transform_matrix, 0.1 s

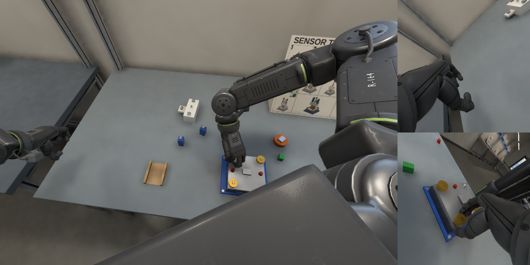R 291 -229 61, 0 2 -100, -100 2 0, 33, tips 13 16 104, 20 62 106, 5 63 105, -8 34 55, -18 33 50. L 492 256 132, 0 0 -100, -92 40 0, 20, tips 14 -17 90, 14 -62 92, 5 -36 62, -8 -34 55, -18 -32 50. Base. Head -23 57. Camera 118 -27 583, 50 -21 -84, -39 -92 0
right matrix: -0.019 -1.000 0.005 0.291 -1.000 0.019 0.016 -0.229 -0.016 -0.004 -1.000 0.061; gripper: 0.033; thumb: 0.013 0.016 0.104; index: 0.020 0.062 0.106; middle: 0.005 0.063 0.105; ring: -0.008 0.034 0.055; little: -0.018 0.033 0.050
left matrix: -0.400 -0.916 0.001 0.492 -0.916 0.400 0.000 0.256 -0.001 -0.001 -1.000 0.132; gripper: 0.020; thumb: 0.014 -0.017 0.090; index: 0.014 -0.062 0.092; middle: 0.005 -0.036 0.062; ring: -0.008 -0.034 0.055; little: -0.018 -0.032 0.050
base: 0.000 0.000 0.000
head: -0.399 0.998

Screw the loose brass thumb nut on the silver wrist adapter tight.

right matrix: 0.414 -0.910 0.002 0.292 -0.910 -0.414 -0.003 -0.231 0.003 0.000 -1.000 0.062; thumb: 0.013 0.017 0.104; middle: 0.005 0.062 0.105; little: -0.018 0.032 0.049
left matrix: -0.401 -0.916 0.002 0.492 -0.916 0.401 0.000 0.257 -0.001 -0.002 -1.000 0.131; thumb: 0.014 -0.016 0.091; index: 0.015 -0.062 0.091; ring: -0.009 -0.034 0.055; little: -0.017 -0.032 0.049
